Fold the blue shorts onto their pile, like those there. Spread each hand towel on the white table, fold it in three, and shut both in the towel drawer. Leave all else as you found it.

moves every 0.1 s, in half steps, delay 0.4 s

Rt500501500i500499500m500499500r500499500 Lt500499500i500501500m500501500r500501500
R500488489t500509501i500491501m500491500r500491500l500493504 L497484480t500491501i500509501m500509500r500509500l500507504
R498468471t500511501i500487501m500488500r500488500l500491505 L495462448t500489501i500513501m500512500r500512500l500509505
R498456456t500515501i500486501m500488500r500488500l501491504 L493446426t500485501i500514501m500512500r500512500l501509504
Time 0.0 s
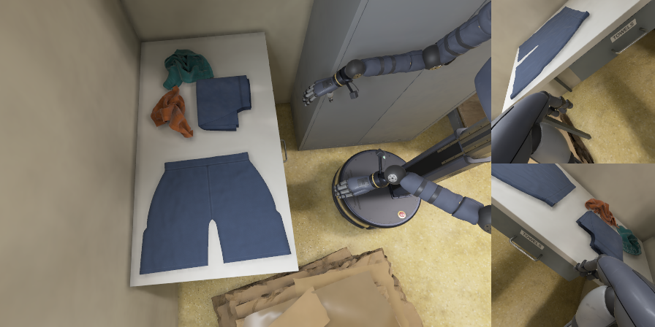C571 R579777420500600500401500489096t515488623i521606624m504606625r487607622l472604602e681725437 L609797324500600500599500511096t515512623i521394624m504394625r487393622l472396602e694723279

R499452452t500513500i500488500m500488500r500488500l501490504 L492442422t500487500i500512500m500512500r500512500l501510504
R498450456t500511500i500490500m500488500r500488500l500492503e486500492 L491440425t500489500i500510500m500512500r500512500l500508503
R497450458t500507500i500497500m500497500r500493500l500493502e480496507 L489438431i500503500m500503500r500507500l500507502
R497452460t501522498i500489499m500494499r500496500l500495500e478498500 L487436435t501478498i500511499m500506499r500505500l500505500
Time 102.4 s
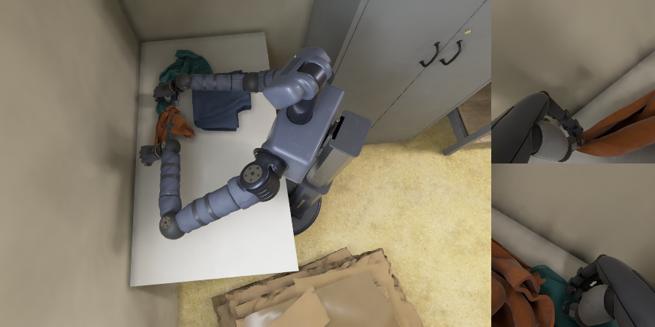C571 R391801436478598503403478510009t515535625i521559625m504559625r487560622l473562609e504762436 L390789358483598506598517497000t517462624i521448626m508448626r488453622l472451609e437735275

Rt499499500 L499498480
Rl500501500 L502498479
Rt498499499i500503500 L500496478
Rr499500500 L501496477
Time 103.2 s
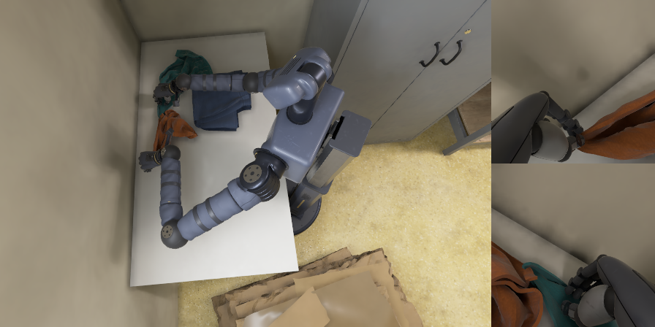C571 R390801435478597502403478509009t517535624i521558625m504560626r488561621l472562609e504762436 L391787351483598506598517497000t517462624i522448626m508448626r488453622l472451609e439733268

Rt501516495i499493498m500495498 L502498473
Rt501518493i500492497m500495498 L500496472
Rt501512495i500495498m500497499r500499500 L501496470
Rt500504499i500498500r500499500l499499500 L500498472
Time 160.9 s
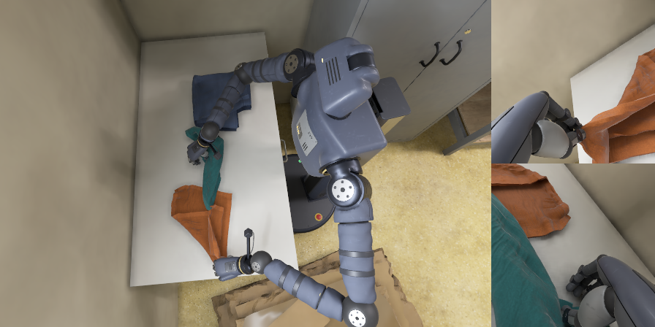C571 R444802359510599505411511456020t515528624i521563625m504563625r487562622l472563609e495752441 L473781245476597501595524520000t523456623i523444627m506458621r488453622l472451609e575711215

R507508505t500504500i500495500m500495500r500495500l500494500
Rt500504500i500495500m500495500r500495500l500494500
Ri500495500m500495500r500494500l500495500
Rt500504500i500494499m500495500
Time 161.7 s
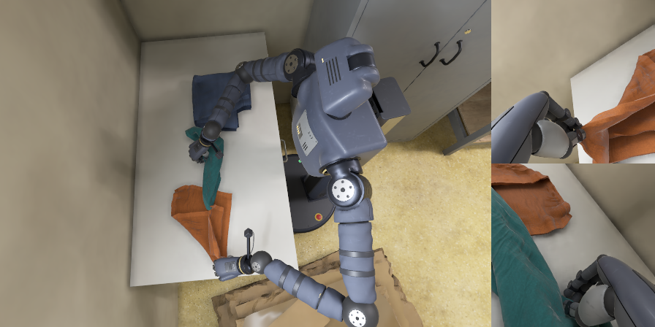C571 R445802359510599505411511456001t514536624i521554626m504551626r487549622l472550610e496752442 L473781245476597500595524520000t523456623i523444627m506458621r488453622l472451609e575711215

Rt507545474i496473486m501486492
Ri496475487
hold
Ri496475487
hold
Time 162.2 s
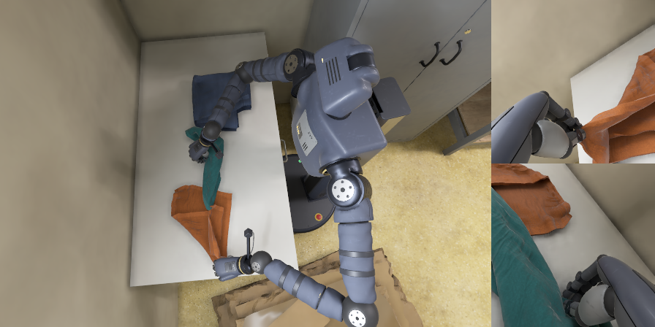C571 R445802359510599505411511456000t514537624i522551626m504551626r487547622l472549609e496752442 L473781245476597500595524520000t523456623i523444627m506458621r488453622l472451609e575711215

Rt507534478
hold
R497500501
R489496500
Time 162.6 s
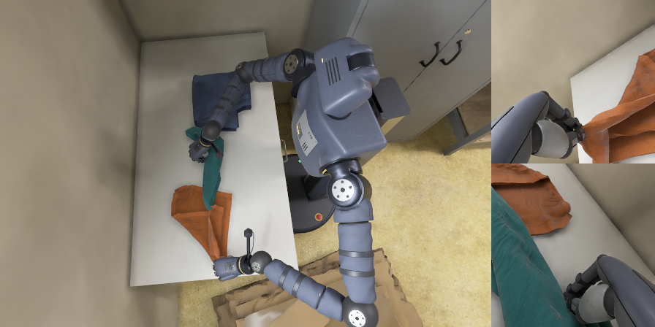C571 R446802359510599505411511456000t514545622i521547624m505551626r487547622l472549609e496752442 L473781245476597501595524520000t523456623i523444627m506458621r488453622l472451609e575711215

R483490500
R479488498m500485492
R482488497499500502500
R484488498497502503500
R483488500496504505500
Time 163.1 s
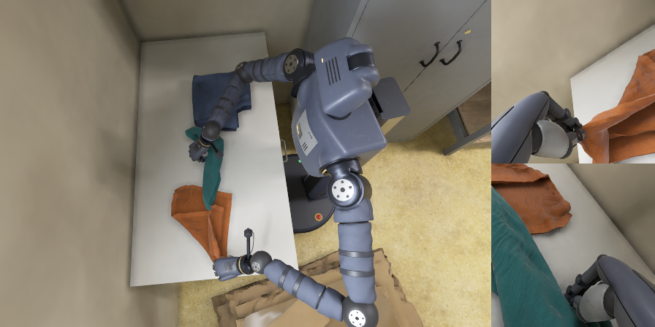C571 R445803359510599505411511456000t513548621i521545624m505550626r487547622l472549609e495752442 L473781245476597500595524520000t523456623i523444627m506458621r488453622l472451609e575711215

R482490502498504506500
R482490502498504506500
R482490502498504506500t507526485i498487492m500490493r500504500l500504500
R481490503498506506500
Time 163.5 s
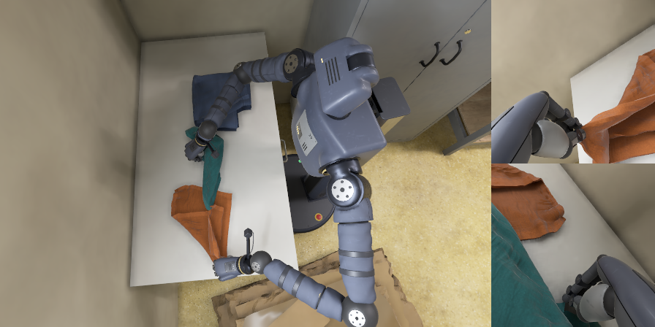C571 R441800359509600504411510456000t513548621i521545624m505550626r487547622l472549609e494751441 L473781245476597500595524520000t523456623i523444627m506458621r488453622l472451609e575711215

R483492504498506506500t508531480i498483490m501488493
R483492504498504506500t508525485i498486492m503490494
R483492506498504506500t505517490i499490495m502492496
R485494505499504504500t503510494i501495498m499493497
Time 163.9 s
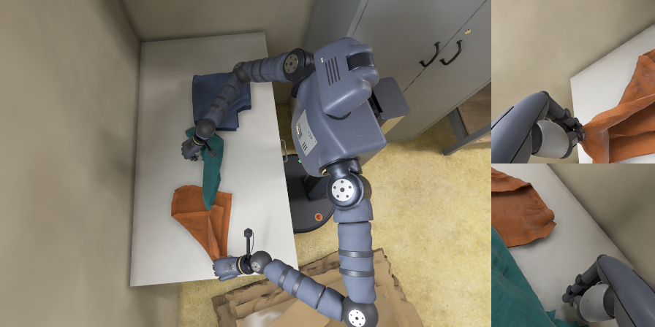C571 R437798359505600502409505459000t512549621i521544623m504550626r487548622l472549609e494751441 L473781245476597500595524520000t523456623i523444627m506458621r488453622l472451609e575711215

R492498503t502501498i502499500m501496498
Rt502493501i503504502m500498500
Rt500493501i501505502m500499500
hold
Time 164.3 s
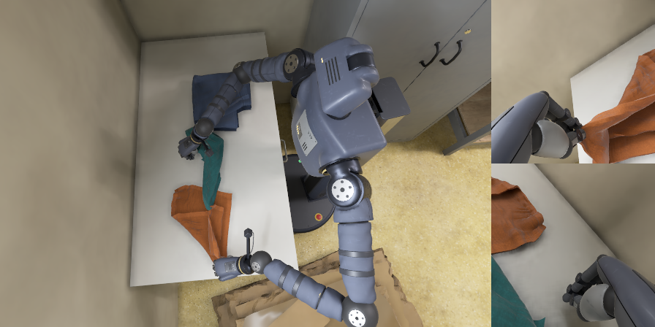C571 R433796360501600500407501463000t512550620i520545623m503552626r487551622l472553609e493751441 L473781245476597500595524520000t523456623i523444627m506458621r488453622l472451609e575711215

R501500498t500494501i502505501m500501500r500501500l500501500
R503500497499502502500t500488502i502510503m499508501r500508500l499507500
R506500496499504504500t499481503i501518503m500515501r500514500l500514500
R509500495499504504500t500481502i500517502m500514500r500517500l500517500
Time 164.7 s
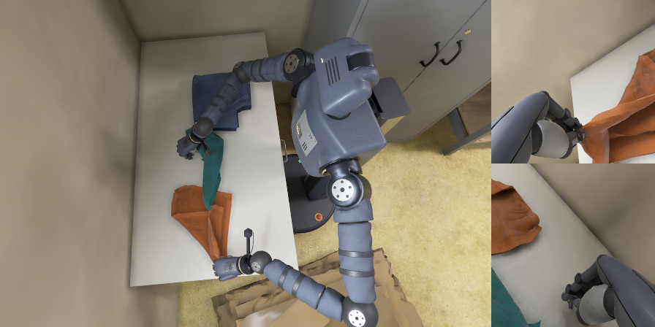C571 R432796361500600500407500463000t512546620i523547624m503551626r487551622l472553609e493751441 L473781245476597500595524520000t523456623i523444627m506458621r488453622l472451609e575711215

R507498494499504504500i499515500m501513499
R507498494t501494501l501507500
R506500496499504502500t501498501i498503499
R506502496499504502500t502500501i498500499
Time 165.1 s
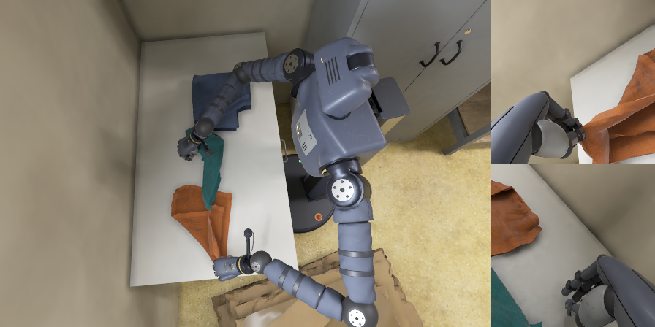C571 R432796360499600500406499465007t512535622i525557627m502558626r487558622l472559609e494751441 L473781245476597500595524520000t523456623i523444627m506458621r488453622l472451609e575711215

R507500494499504504500i498499499
R507500494499504504500
R506500496499504504500
R506500496499504502500i499500499m501499500
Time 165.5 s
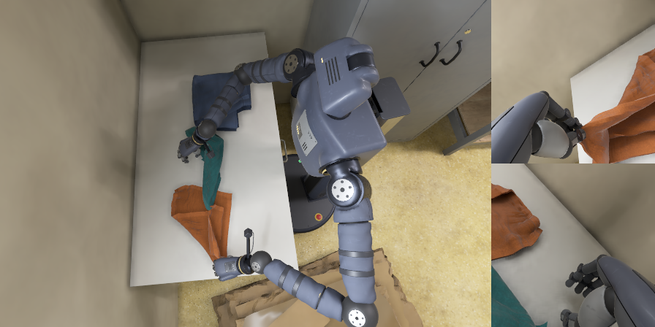C571 R433795359497600499406497467033t513523623i524571627m503570625r487570622l473572610e495752440 L473781245476597500595524520000t523456623i523444627m506458621r488453622l472451609e575711215

R506500496499504502500t501501500
hold
hold
hold
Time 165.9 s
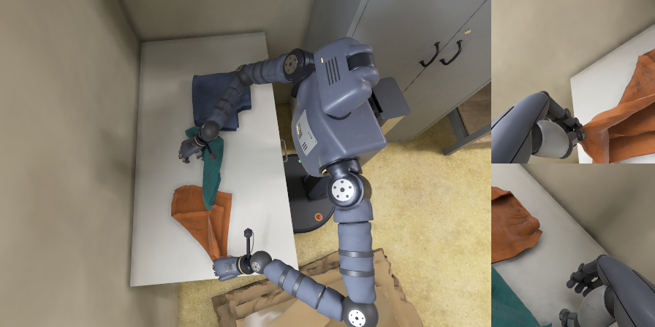C571 R435796358494600498405494470032t514523624i522570626m503571625r487570622l473572610e496754439 L473781245476597500595524520000t523456623i523444627m506458621r488453622l472451609e575711215

R504504500
R508508501
R510510502
R510510502
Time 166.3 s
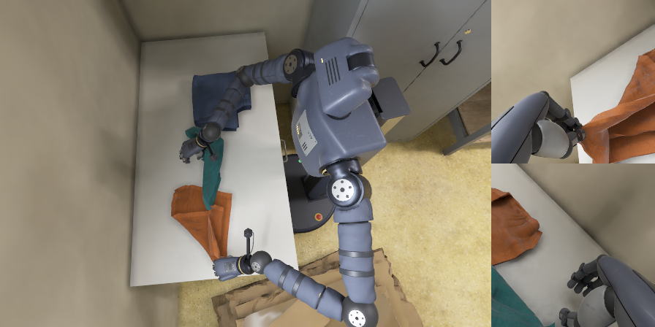C571 R435796357493600498404493472031t515524624i521570625m504570625r487570622l473572610e496755439 L473781245476597500595524520000t523456623i523444627m506458621r488453622l472451609e575711215

R508510501
R506512500
R504512500
R504512500
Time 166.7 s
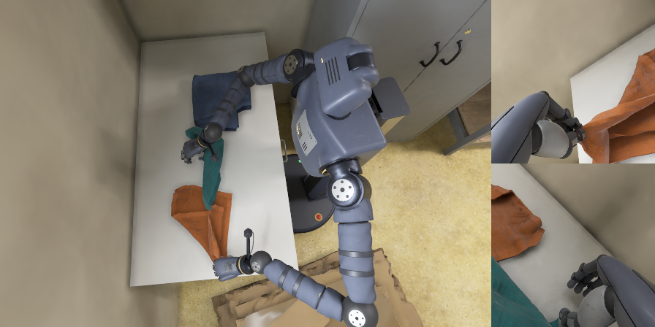C571 R437797357493600498404493472031t515524624i521570625m504570625r487570622l473572610e497755439 L473781245476597500595524520000t523456623i523444627m506458621r488453622l472451609e575711215

R504512501
R504514501
R502514501
R502514501
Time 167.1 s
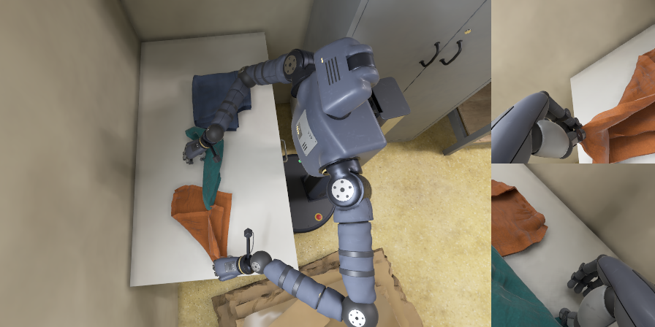C571 R438800357493600498404493472031t515524624i521570625m504570625r487570622l473572610e499756439 L473781245476597500595524520000t523456623i523444627m506458621r488453622l472451609e575711215

Rt500500501
hold
hold
Rt501498501
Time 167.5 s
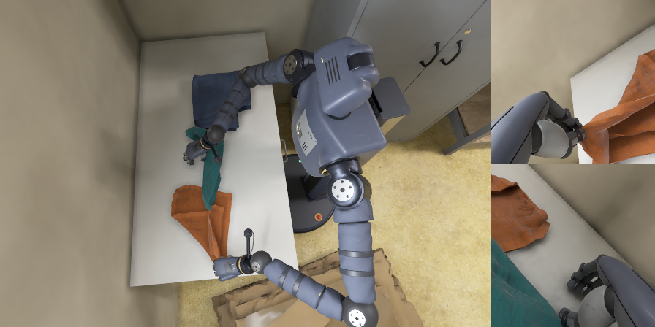C571 R439802357493600498404493472031t515524624i521570625m504570625r487570622l473572610e500757439 L473781245476597500595524520000t523456623i523444627m506458621r488453622l472451609e575711215

R497510501
R492510499
R484512498
R480512496
R477512497
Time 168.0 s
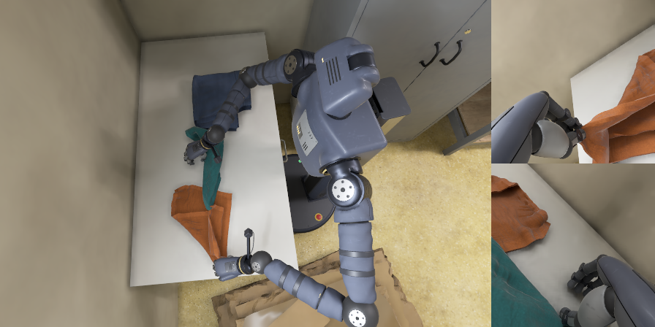C571 R439802357493600498404493472030t514525624i521570625m504570625r487570622l473572610e500757439 L473781245476597500595524520000t523456623i523444627m506458621r488453622l472451609e575711215

R477512497t502503499e490494492
R480512496t501504499
R480512496
R478512496t501504500
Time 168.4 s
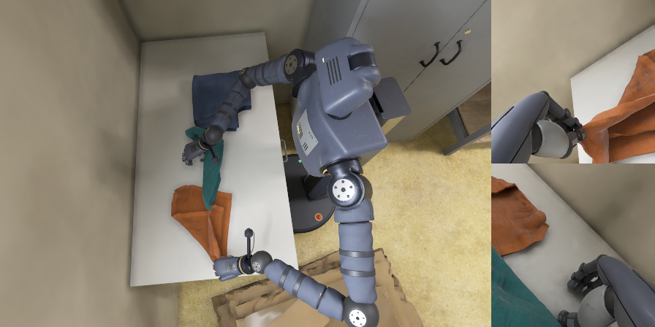C571 R436802357494600498404493472034t514521625i521570625m504570625r487570622l473572610e498757438 L473781245476597500595524520000t523456623i523444627m506458621r488453622l472451609e575711215

R477510497t501504500
R477510497
R477510497
R479510498t500503500
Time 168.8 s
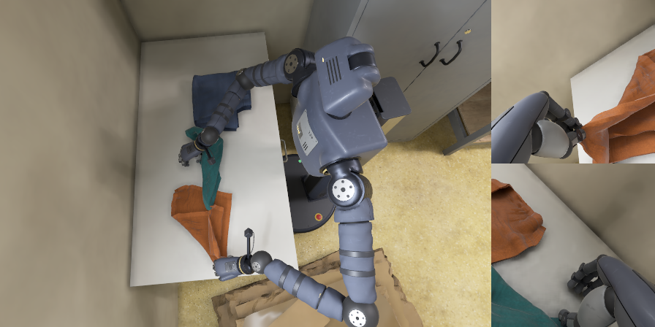C571 R432802355494600498404494472033t515522624i521570625m504570625r487570622l473572610e496756436 L473781245476597500595524520000t523456623i523444627m506458621r488453622l472451609e575711215

R480510496
R480510496
R486510499
hold
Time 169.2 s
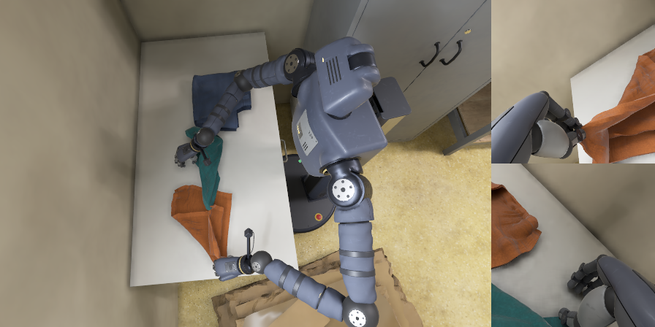C571 R428802354494600498404494472031t516524624i521570625m504570625r487570622l473572610e494755433 L473781245476597500595524520000t523456623i523444627m506458621r488453622l472451609e575711215

hold
Rt499501500
Rt499499500i500501500m500502500r500502500l500502500
R499502502501512498500
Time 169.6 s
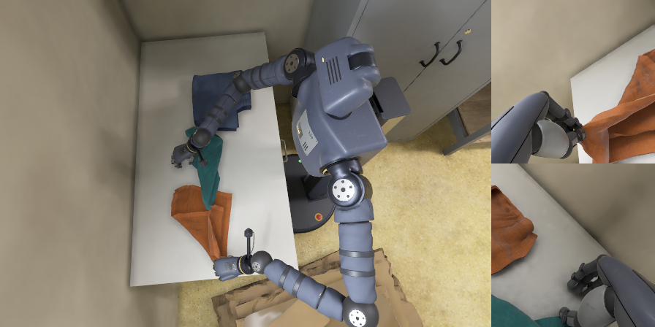C571 R424802353494600498404493472030t516525624i521570625m504570625r487570622l473572610e492755431 L473781245476597500595524520000t523456623i523444627m506458621r488453622l472451609e575711215

R499494502502524494500
R500488500502528494500t499498500
R502486501502528494500t499498500
R504488501500526494500t500498500
R506494502501522492500
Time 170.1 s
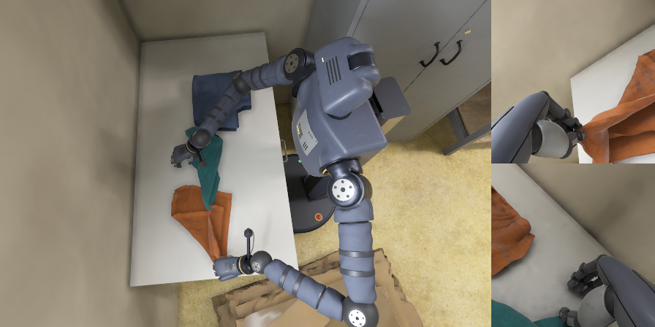C571 R424802354495600498403495478031t515525624i521571625m504571625r487572622l473574610e492755431 L473781245476597500595524520000t523456623i523444627m506458621r488453622l472451609e575711215

R514498508501514487500
R522502511500506483500
R520504510501500486500
R513506505501500492500
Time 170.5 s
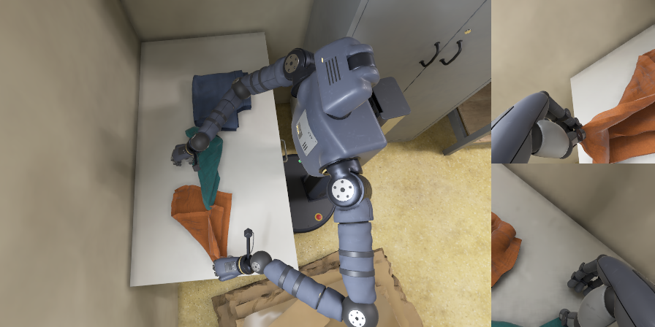C571 R425799354500600500400500497034t515523624i521571625m504572625r487572622l473574610e492757425 L473781245476597500595524520000t523456623i523444627m506458621r488453622l472451609e575711215

R506510502
R504516501e500500504
R504520501
R502520501
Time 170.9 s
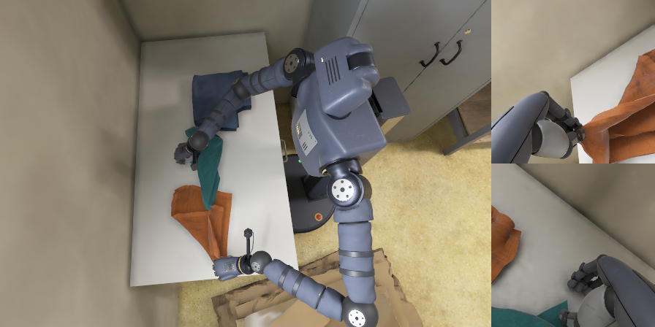C571 R429800356510600500401510501034t515522624i521571625m504572625r487572622l473574610e492757424 L473781245476597500595524520000t523456623i523444627m506458621r488453622l472451609e575711215

R504518501
Ri500502501
hold
Ri501503501
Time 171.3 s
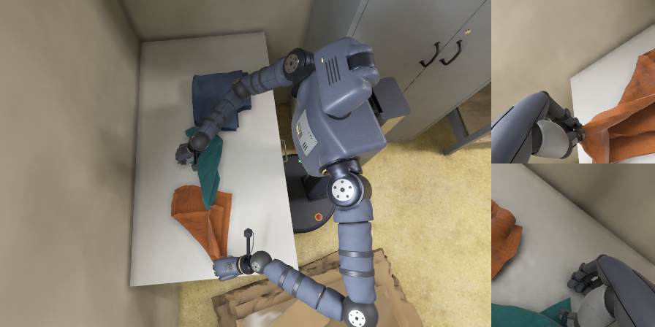C571 R430802356510600500400510502033t515522624i521570625m504571625r487572622l473574610e492757425 L473781245476597501595524520000t523456623i523444627m506458621r488453622l472451609e575711215

Rt500504500i501499501m500497501r500495500l499497500
R506516500t500505500i500497500m500496500r500494500
R509516499t500505500m500495500l500496500
R511518500t500505500i500496500m500495500r500494500l500495500
R513516501t500504500m500495500r500494500l500494500
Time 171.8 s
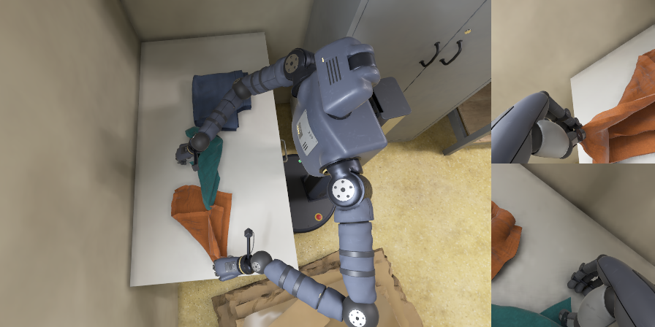C571 R429802356509600499400509502033t515522624i521570625m504571625r487572622l473574610e492757425 L473781245476597500595524520000t523456623i523444627m506458621r488453622l472451609e575711215

R513516501t500504500m500495500r500494500l500495500
R512516503t500504500i500496500m500495500r500494500l500494500
R512516503t500504500i500496500m500495500r500494500l500494500
R512516503t500504500i500496500m500495500r500494500l500494500
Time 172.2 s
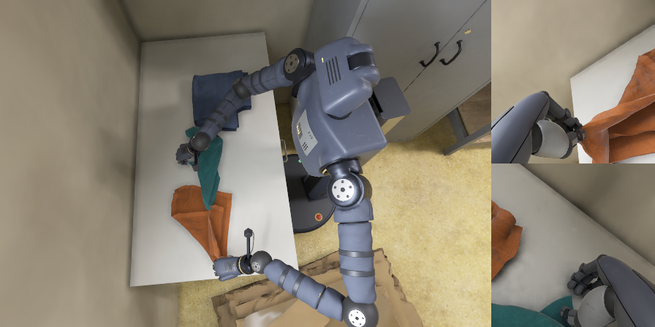C571 R430802356508600499400508502025t515527624i521569625m504566625r487565622l473570610e493757425 L473781245476597500595524520000t523456623i523444627m506458621r488453622l472451609e575711215

R512516503t500504500i500496500m500495500r500494500l500494500
R512516503t500504500i500496500m500495500r500494500l500494500
R510516502t500504500i500496500m500495500r500494500l500494500
R510514502t500504500i500496500m500495500r501495499l500494499
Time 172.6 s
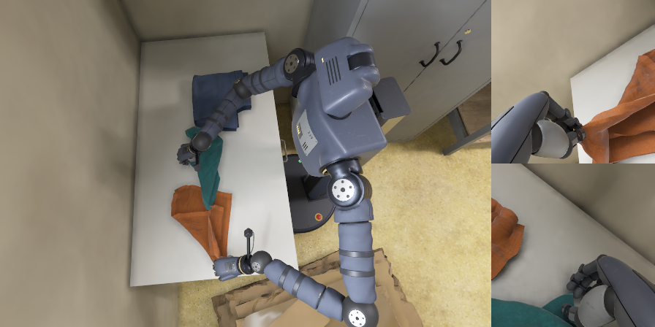C571 R431802356509600499400509502016t515532624i521566625m504560625r487558622l472562610e493758425 L473781245476597500595524520000t523456623i523444627m506458621r488453622l472451609e575711215

Rt500505500i500496500m500495500l500494499
Rt500504500i500496500m500495499
Rt500505500i500496500m500495499r500499500
Ri500495500
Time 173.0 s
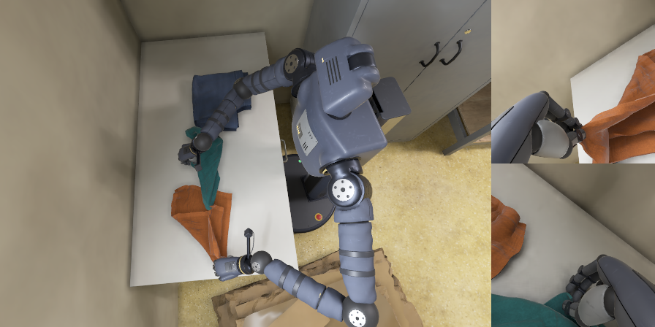C571 R432802356509600499400509502006t515536624i521562625m504554626r487550622l472555610e494758426 L473781245476597500595524520000t523456623i523444627m506458621r488453622l472451609e575711215

Rt500502499i500495500m500498499
Ri500494500
Ri500493499
Ri500492499
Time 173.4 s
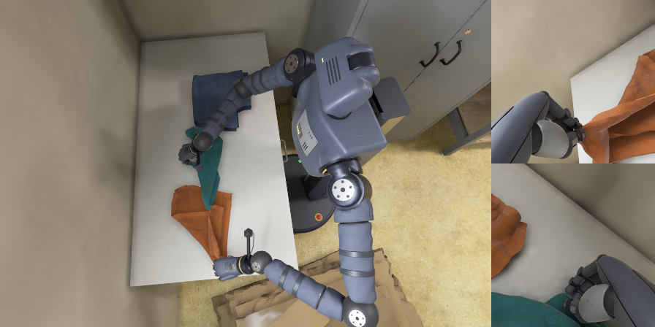C571 R433802356509600499400509502001t515539625i521559626m504551626r488547621l472549609e494758426 L473781245476597500595524520000t523456623i523444627m506458621r488453622l472451609e575711215

Ri500492498
Ri500495499
Rt502520493i499489496m500493497
Rt504535483i498481491m501489494
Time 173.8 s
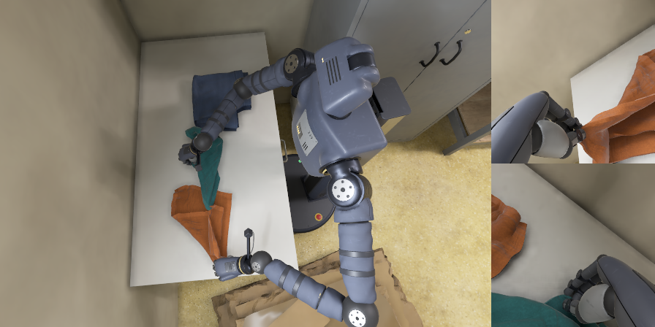C571 R433802356509600499400509502000t515538625i521555626m504551626r488547621l472549609e493758426 L473781245476597500595524520000t523456623i523444627m506458621r488453622l472451609e575711215

R506510502t507545473i497475486m501486492
R506492502500498500500t507545473 L498492499
R506470502500498504500m501485492 L498484499
R504454501500500506500i498476487 L501478498
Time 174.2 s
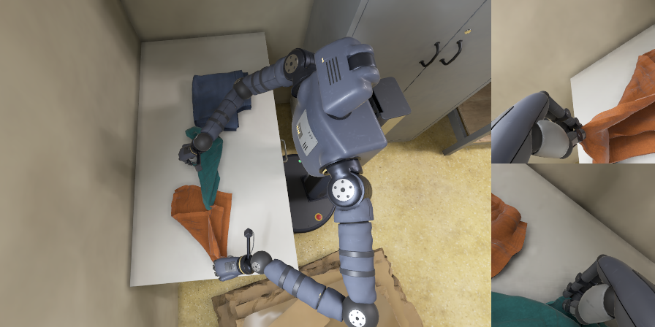C571 R433803356510600500400510502000t515538625i522552626m503551626r488547621l472549609e494758426 L473781245476597500595524520000t523456623i523444627m506458621r488453622l472451609e575711215

R504446501500500506500 L503478499
R506446502499500508500i497474487 L501480498
R507448503498498510500t507534478m502491495 L501482498500502500500
R509450504498498510500e493488517 L499480497
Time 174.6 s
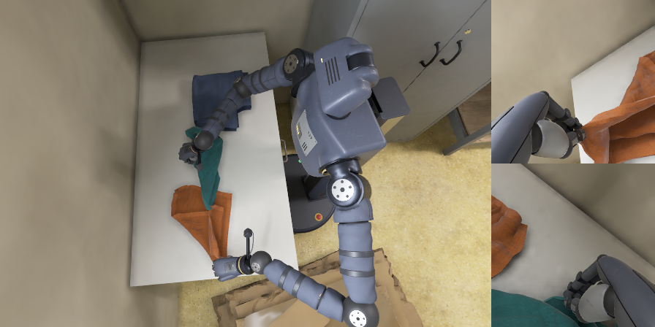C571 R434799356508600500400508501000t515542624i521552626m504549625r488547621l472549609e494758427 L473779245476597501595524520000t523456623i523444627m506458621r488453622l472451609e575710214

R511450504497496512500t507527482 L501480498500502500500
R516450504497496514500m501489494 L501480498500502500500
R519452507497496512500 L501480496
R520452508497496512500t502500501i498494497m500501499r500504500l500504500 L501480496500502500500
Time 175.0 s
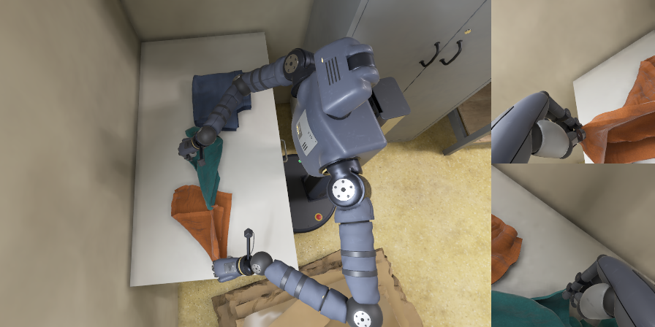C571 R435787356502600499400502500000t514555619i522549625m504546624r488547621l472549609e493756429 L473774244476597501595524519000t523456623i523444627m506458621r488453622l472451609e577708214

R520452508497496512500t502499501 L501480498
R522454511497498512500t502501500i498492497m500500499 L499480497500502500500
R522456509497498512500t504514492i497484493m501495497 L499482497500502500500
R515474506497498507500t503512492i498485494m500495497 L501488498
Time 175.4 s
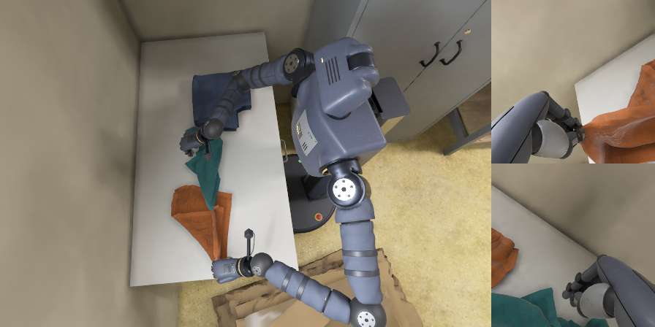C571 R438776357492600497400492498000t515555619i523550625m504546625r488547621l472549609e492754433 L473770244476597501595524518000t523456623i523444627m506458621r488453622l472451609e578707214

R506490502t501503497i499490497m500498499
R500500500t500498499i498494498m500499500
Rt498489503i497503501m500502501
Rt498490503
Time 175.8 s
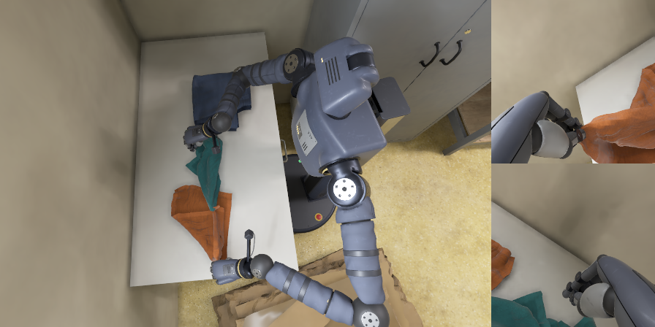C571 R442766359483598494402483496000t514555619i522552626m504548625r488551621l472553609e493753436 L473766243476597501596524516000t523456623i523444627m506458621r488453622l472451609e579705214

hold
R500498500t498491502i500501500
Ri501501500
Ri501502501 L500502500
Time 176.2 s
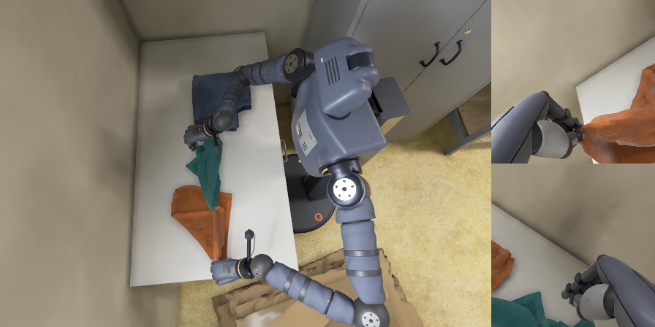C571 R442766359483598494402483496000t514553618i523549625m504547624r488551621l472553609e493753437 L473766243476597501596524516000t523456623i523444627m506458621r488453622l472451609e579705214

Rt497491502
Ri501503501m499503502
Rt496491502i501503501
Ri502503501
R496506499503494499500t496490502i502507502m499505502r500502500l500502501
